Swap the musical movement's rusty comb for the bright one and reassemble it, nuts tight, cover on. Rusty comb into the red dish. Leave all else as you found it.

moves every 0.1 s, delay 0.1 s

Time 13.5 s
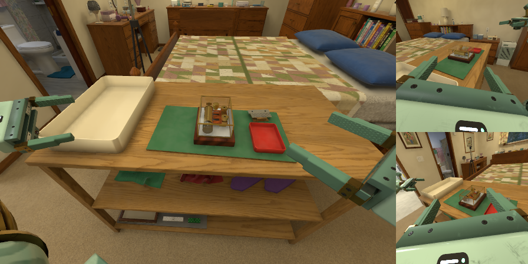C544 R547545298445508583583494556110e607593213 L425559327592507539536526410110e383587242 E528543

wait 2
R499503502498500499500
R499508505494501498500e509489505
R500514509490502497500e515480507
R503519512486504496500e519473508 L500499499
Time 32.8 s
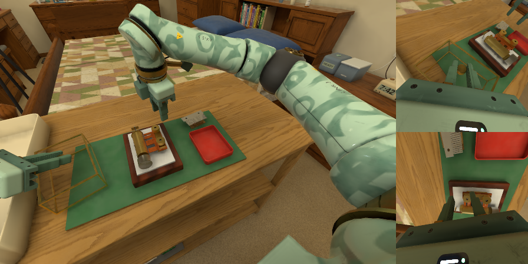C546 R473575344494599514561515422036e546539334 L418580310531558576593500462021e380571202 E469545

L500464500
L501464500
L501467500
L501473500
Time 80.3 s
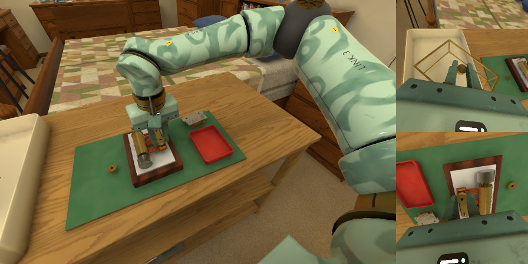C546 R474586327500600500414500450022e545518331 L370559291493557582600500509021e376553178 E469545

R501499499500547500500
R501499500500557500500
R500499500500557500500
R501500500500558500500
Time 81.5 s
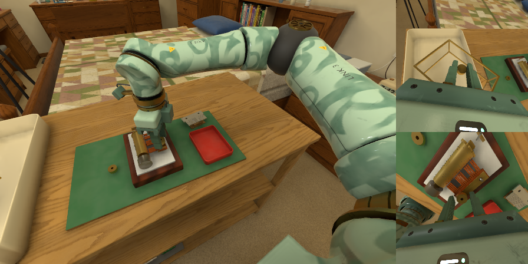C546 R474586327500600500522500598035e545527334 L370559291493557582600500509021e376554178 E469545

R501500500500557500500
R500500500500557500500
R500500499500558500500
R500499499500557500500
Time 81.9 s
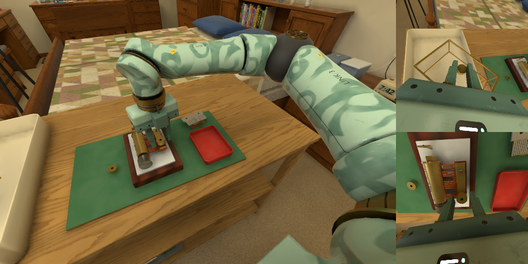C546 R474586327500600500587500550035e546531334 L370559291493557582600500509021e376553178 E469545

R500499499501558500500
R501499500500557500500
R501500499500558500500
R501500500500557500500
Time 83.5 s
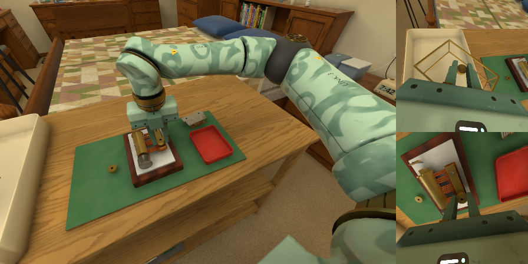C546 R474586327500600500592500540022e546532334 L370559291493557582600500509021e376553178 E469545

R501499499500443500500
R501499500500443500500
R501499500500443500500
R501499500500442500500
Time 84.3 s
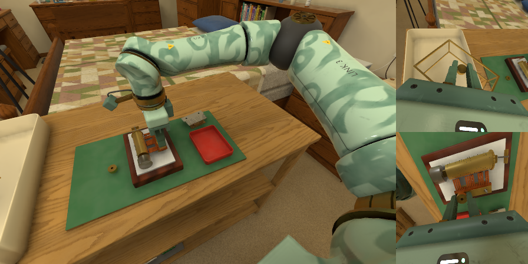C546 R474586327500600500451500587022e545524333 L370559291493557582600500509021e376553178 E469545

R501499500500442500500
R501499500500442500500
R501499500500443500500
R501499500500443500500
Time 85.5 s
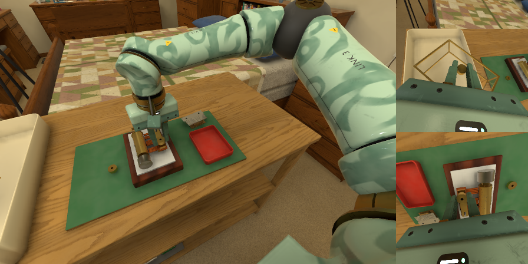C546 R474586327500600500412500453022e545518332 L370559291493557582600500509021e376553178 E469545

R501499499500557500500
R500500499500557500500
R500500499500558500500
R500499499500558500500
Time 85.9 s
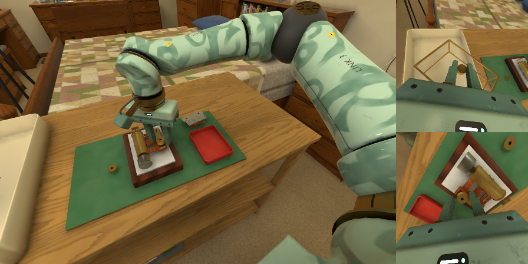C546 R474586327500600500405500531035e545520332 L370559291493557582600500509021e376553178 E469545

R501499500500557500500
R501500500501558500500
R501500499501558500500
R500499499501558501500
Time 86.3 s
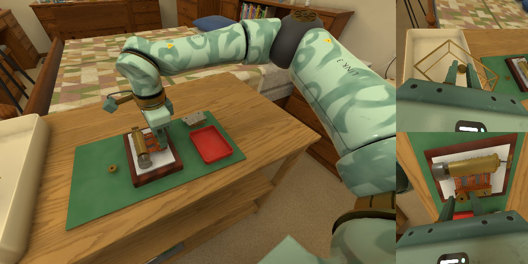C546 R474586327501600500460500592035e545523333 L370559291493557582600500509021e376553178 E469545

R500499499500557501500
R500499499500557500500
R501500500500557500500
R500499500500558500500
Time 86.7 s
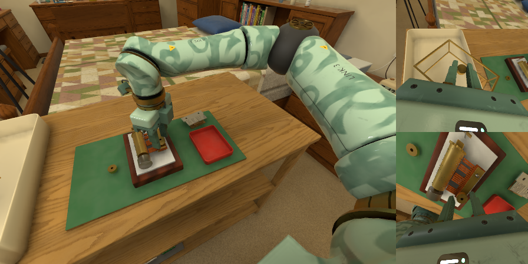C546 R474586327500600500541500591035e546527333 L370559291493557582600500509021e376553178 E469545

R501500499500557500500e501514502
R501500499500557500500
R501500499500557500500
R500499500500557500500
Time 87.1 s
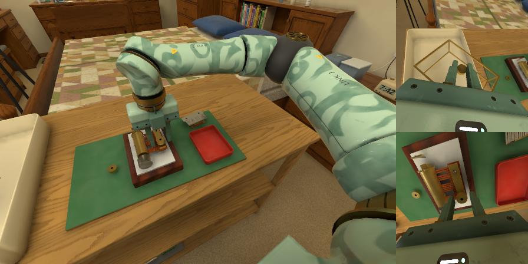C546 R474586327500600500595500531035e546532334 L370559291493557582600500509021e376553178 E469545

R500499499500558500500
R500499499500558500500
R500499499500558499500
R501500500500554499500
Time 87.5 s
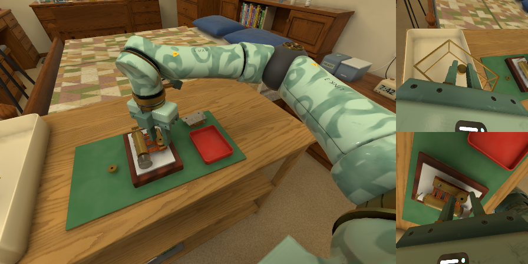C546 R474586327500600500586500450035e546536334 L370559291493557582600500509021e376553178 E469545

R501500500500541500500
R501499500500522500478
R501499499500488500500
R500499499500459500500
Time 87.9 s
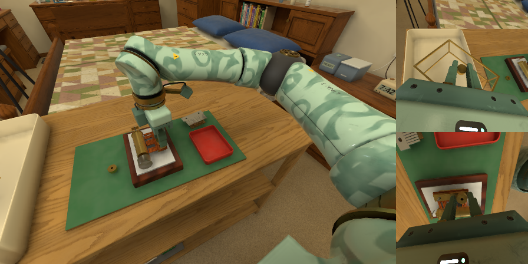C546 R474586327500600500554499416023e545540334 L370559291493557582600500509021e376553178 E469545

R500499499500445500500
R500499499500442500500
R500499499500442500500
R501499499500443500500
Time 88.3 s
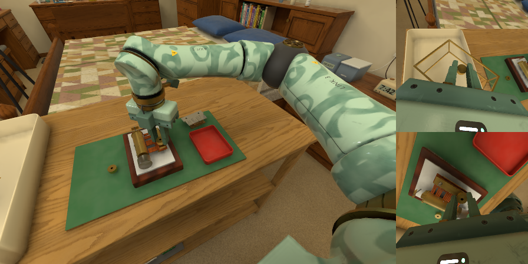C546 R474586327500600500598500479023e545535334 L370559291493557582600500509021e376553178 E469545

R501499499500442500500
R501499499500442500500
R501499499500442500500
R501499499500442500500
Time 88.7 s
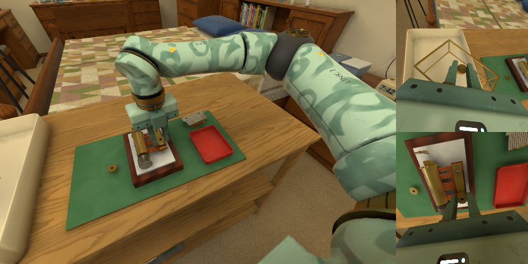C546 R474586327500600500581500558023e546530334 L370559291493557582600500509021e376553178 E469545

R501499499500443500500
R501499499499443500500
R501499499499442500500
R501499499500443500500
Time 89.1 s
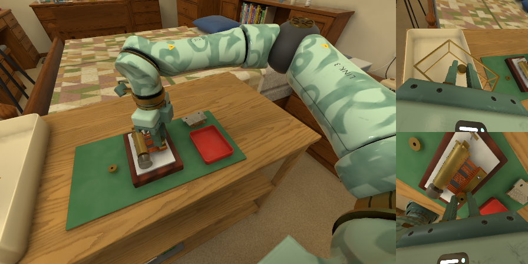C546 R474586327500600500511500599023e546526333 L370559291493557582600500509021e376553178 E469545

R501499499500443500500
R501499500500442500500
R501499500500442500500
R501499500500443500500
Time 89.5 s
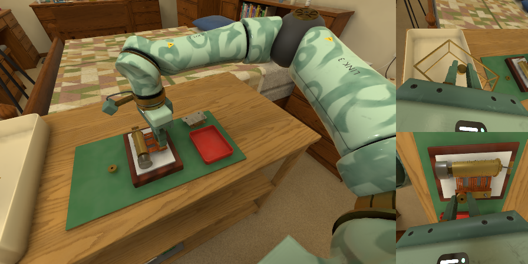C546 R474585327500600500434500575023e545523333 L370559291493557582600500509021e376553178 E469545

R501499500500442500500
R501499500500442500500
R501499500500443500500
R501499500500446500500
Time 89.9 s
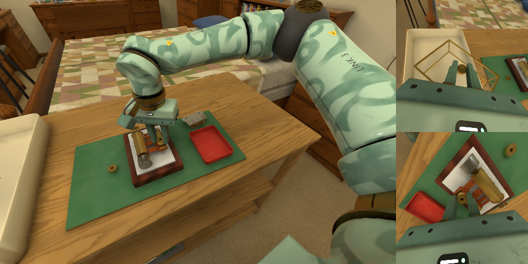C546 R474585327500600500400500501023e545520332 L370559291493557582600500509021e376553178 E469545

R501499500500459500500
R501499500500474500500
R501499500500488500500
hold
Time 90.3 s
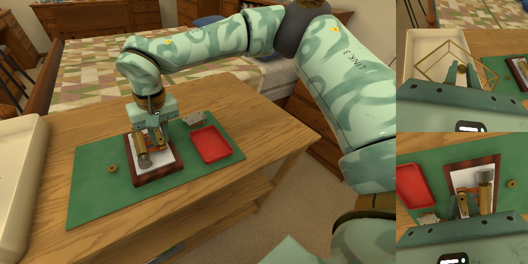C546 R474585327500600500413500451023e545518332 L370559291493557582600500509021e376553178 E469545

hold
R501499500500523500512
R501499500500547500500
R500500500500557500500
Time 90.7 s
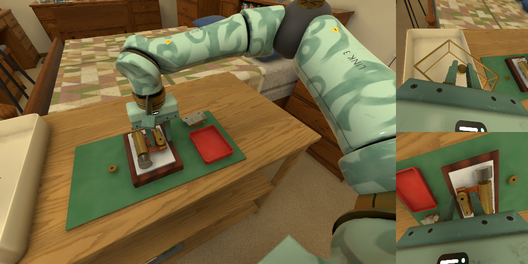C546 R474585327500600500405500470035e545518332 L370559291493557582600500509021e376553178 E469545

R500500499500557500500
R501500499500557500500
R501499499501557500500
R500499499501558500500
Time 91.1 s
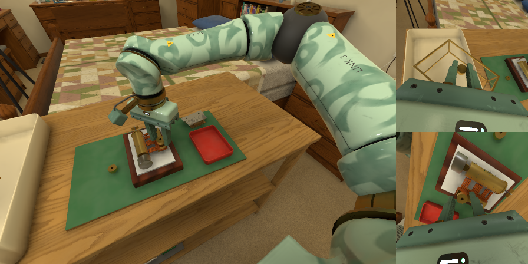C546 R474586327500600500414500550035e545521332 L370559291493557582600500509021e376553178 E469545

R500499499500558500500
R500500499500558500500
R501500500500557500500
R500499500500557500500
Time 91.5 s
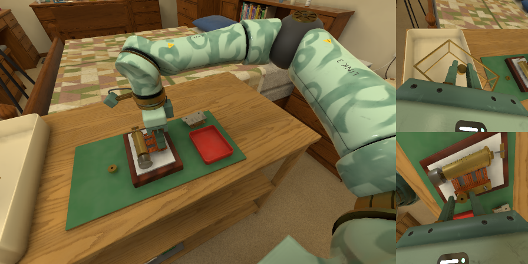C546 R474585327500600500480500598035e545523333 L370559291493557582600500509021e376553178 E469545

R501499500500557500500
R501499499501557500500e501512502
R501500499501557500500
R500500500500558500500
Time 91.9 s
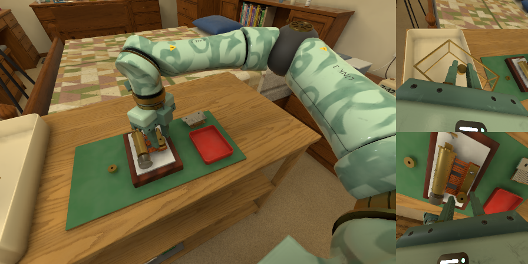C546 R474585327500600500559500581035e546527334 L370559291493557582600500509021e376553178 E469545

R500499500500558500500
R500499499500558500500
R500499499500558500500
R501500499500558500500
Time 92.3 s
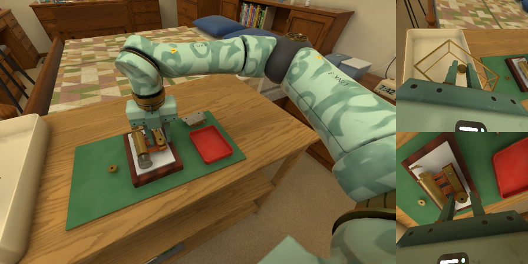C546 R474585327500600500600500510035e546532334 L370559291493557582600500509021e376553178 E469545

R501500500500557500500
R501499500500557500500
R500499499500555500500
R500499499500541500500
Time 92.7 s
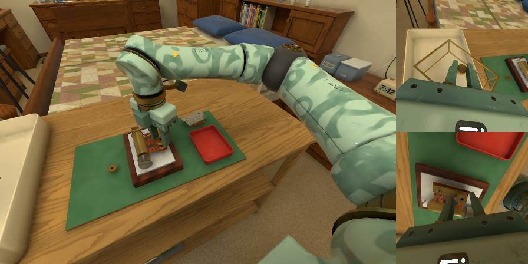C546 R474585327500600500574500433035e546537334 L370559291493557582600500509021e376553178 E469545

R500500499500521499478
R501500500500488499500
R501500499500459500500
R501499500500445500500
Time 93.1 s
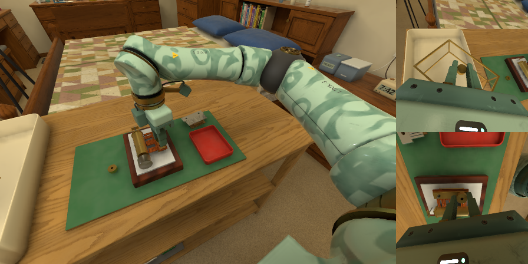C546 R474586327500600500567500426023e545538334 L370559291493557582600500509021e376553178 E469545

R501499500500442500500
R501499500500442500500
R501499500500442500500
R501499500500443500500
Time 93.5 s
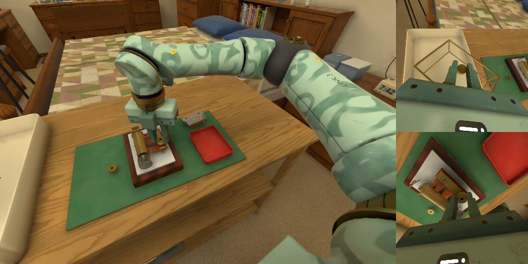C546 R474585327500600500600500499023e545533334 L370559291493557582600500509021e376553178 E469545

R501499500500442500500
R501499500500443501500
R501499500500442501500
R500499500500443500500
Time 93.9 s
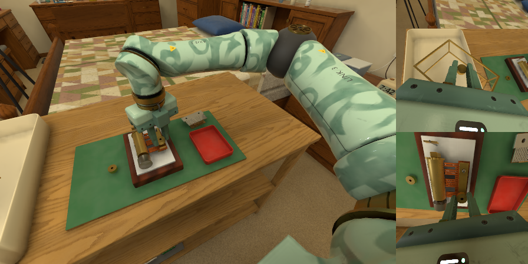C546 R474585327500600500568500574023e546529334 L370559291493557582600500509021e376553178 E469545

R500499500500443500500
R500499500500442500500
R501499500500442500500
R501499500500442500500
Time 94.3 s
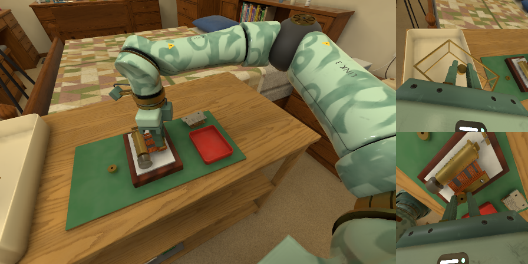C546 R474585327500600500491500600023e545525333 L370559291493557582600500509021e376553178 E469545

R501499499500442500500
R501499499500443500500
R501499499500442500500
R501499499500442500500
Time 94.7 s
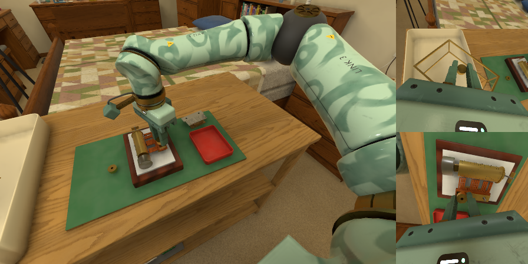C546 R474585327500600500420500560023e545521332 L370559291493557582600500509021e376553178 E469545

R501499499500442500500
R501499499500442500500
R501499499500445499500
R501499499500459499500
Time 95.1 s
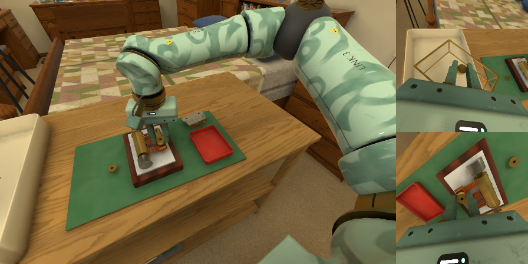C546 R474585327500600500402500480023e545519332 L370559291493557582600500509021e376553178 E469545

R501499499500475500500
R501499499500488500500
hold
hold
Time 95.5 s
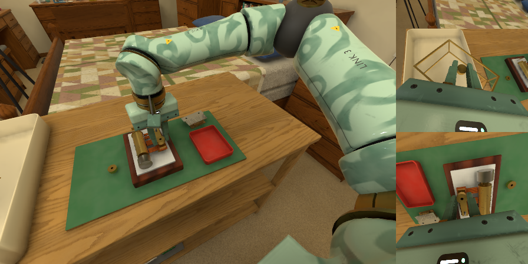C546 R474585327500600500413500450023e545518331 L370559291493557582600500509021e376553178 E469545

R501499499500524500512
R501499499500547500500
R501499500500556500500
R500500500500557500500
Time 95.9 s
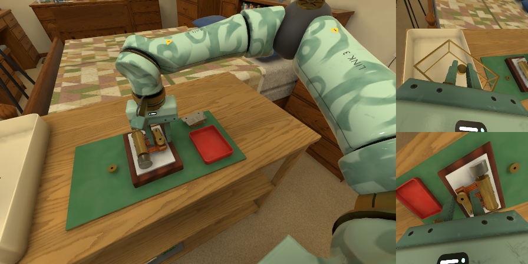C546 R474585327500600500400500491035e545518332 L370559291493557582600500509021e376553178 E469545

R500500500500558500500
R500499499500557500500
R501499499500557500500
R501499500500557500500
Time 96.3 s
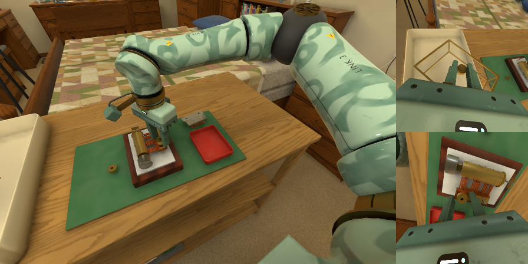C546 R474585327500600500426500568035e545521332 L370559291493557582600500509021e376553178 E469545

R501500500500557500500
R500500499501558500500
R500499499501558500500
R500499499500558500500
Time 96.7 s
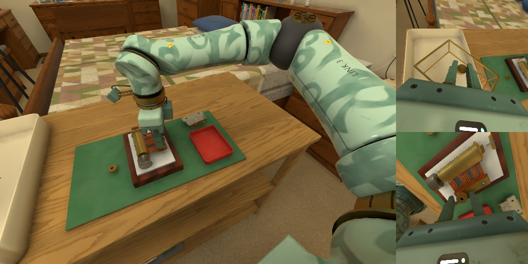C546 R474585327500600500501500600035e545524333 L370559291493557582600500509021e376553178 E469545

R501499500500557500500
R501500500500555500500
R501499499500541500500e500509501
R500499499501521500478
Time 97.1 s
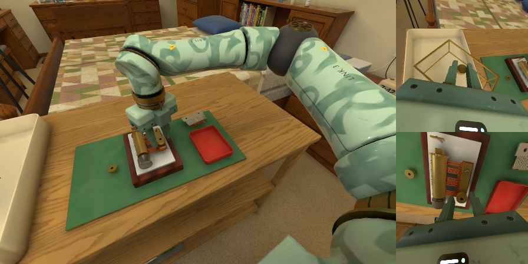C546 R474585327500600500572500569035e546527334 L370559291493557582600500509021e376553178 E469545

R501500500501489500500
R500500500500459500500
R501500500500445500500
R501500500500443500500
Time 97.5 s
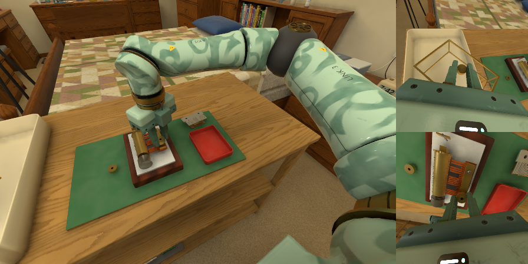C546 R474585327500600500550500586024e545528334 L370559291493557582600500509021e376554179 E469545

R501500500500443500500
R501500500500443500500
R501500499500443500500
R501500499500442500500
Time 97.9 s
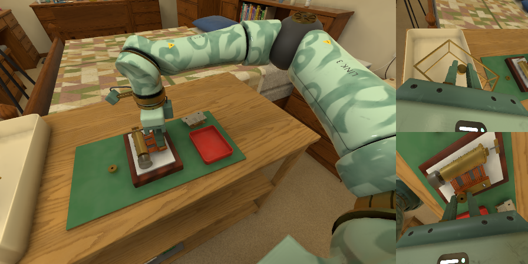C546 R474585327500600500470500596024e546524333 L370559291493557582600500509021e376554178 E469545

R501500499500442500500
R501500499500443500500
R501500499500442500500
R501500499500442499500
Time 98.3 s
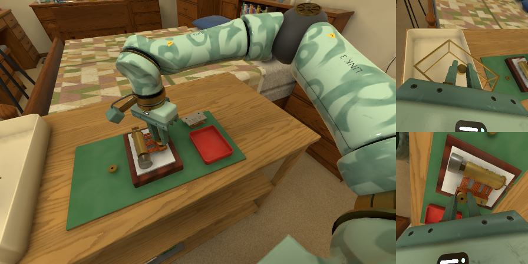C546 R474585327500600500409499542024e545521332 L370559291493557582600500509021e376554178 E469545

R501500499500442499500
R501500500500446500500
R501500500499460500500
R501500500500475500500
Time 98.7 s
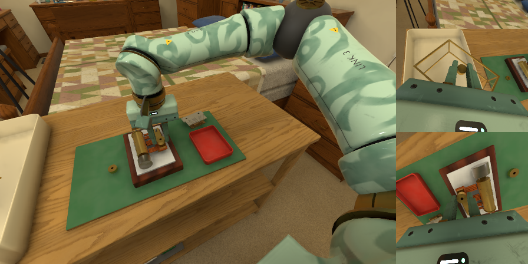C546 R474585327500600500407500465024e545518332 L370559291493557582600500509021e376554178 E469545

R501499499500488500500
R501498499
hold
hold
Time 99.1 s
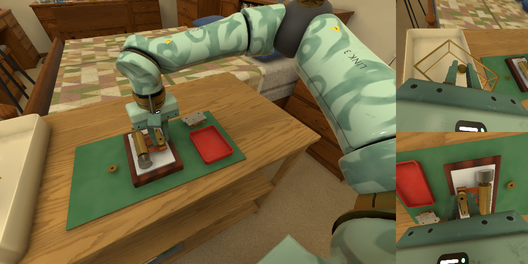C546 R474585327500600500413500450024e545518331 L370559291493557582600500509021e376553178 E469545

hold
R501497500
R501495500
R501493499
R500491498
